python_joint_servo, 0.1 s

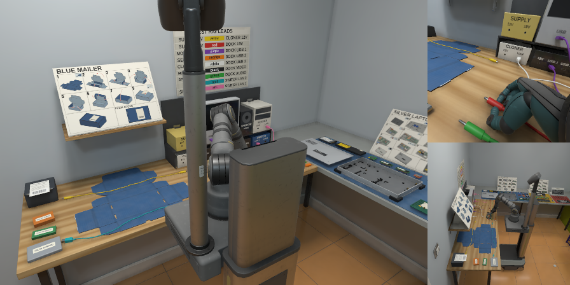R joints 26 59 -25 106 -87 -68 73, 404 -161 -5, -1 58 -82, 100 1 0, 4, tips 16 25 90, 16 48 91, 5 37 62. Torso joints 580. Base. Camera -640 434 753, 80 -45 -40, -49 -87 -1
arm.servo_j([0.460, 1.029, -0.436, 1.845, -1.520, -1.185, 1.280])
arm.gripper.move(0.004)
arm.move_thumb(0.016, 0.025, 0.090)
arm.move_index(0.016, 0.048, 0.091)
arm.move_middle(0.005, 0.037, 0.062)
torso.move(0.580)
base.move(0.000, 0.000, 0.000)

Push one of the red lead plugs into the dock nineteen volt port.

arm.servo_j([0.460, 1.031, -0.435, 1.847, -1.519, -1.183, 1.278])
arm.gripper.move(0.000)
arm.move_thumb(0.017, 0.044, 0.080)
arm.move_index(0.019, 0.033, 0.080)
arm.move_middle(0.005, 0.037, 0.060)
